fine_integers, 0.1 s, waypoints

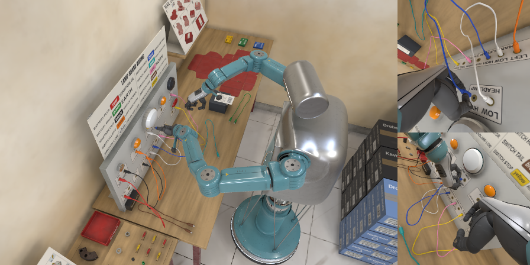R 549 -119 249, 0 1 -100, 91 42 1, 13, tips 17 27 107, 17 66 108, 7 44 74. L 691 51 242, 100 -3 -5, 5 71 70, 1, tips 18 -35 106, 19 -56 108, 7 -45 63. Base. Camera 200 877 1329, 20 -61 -77, -95 -32 0
54866,-11871,24863,16971,26425,113,1272,1702,2732,10667,1747,6628,10793,662,4379,7362,69099,5066,24224,6448,15164,5789,73,1787,-3510,10637,1875,-5630,10845,666,-4536,6272,0,0,0

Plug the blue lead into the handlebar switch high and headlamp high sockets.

54869,-11862,24861,16972,26425,111,1352,1714,2701,10674,1676,6637,10813,663,4370,7344,69085,4976,24254,6449,15165,5790,0,1960,-5305,9582,2260,-3751,9449,669,-4450,6267,-53,-34,-1
